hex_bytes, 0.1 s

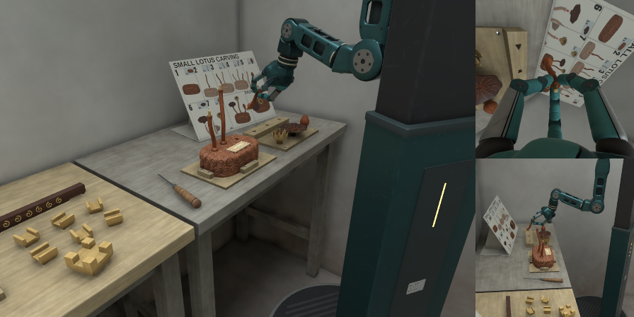R 71 263 1105, -48 61 63, -27 -79 55, 9, tips 0 -12 152, 12 7 152, -12 7 152. Base. Camera 443, -1 42 91, 100 1 0

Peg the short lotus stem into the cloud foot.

8697CB7C386F78C9D8FFF800800800800800800800800800800800800
